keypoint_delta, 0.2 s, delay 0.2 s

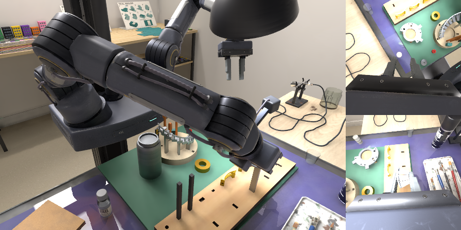R 204 360 400, 51 74 43, 65 0 -76, 27. L 223 289 761, 4 91 -42, -100 0 -9, 35. Base. Camera 488, 0 51 86, 100 0 0

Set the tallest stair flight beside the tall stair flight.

R500490500504500496498500503 B500500500
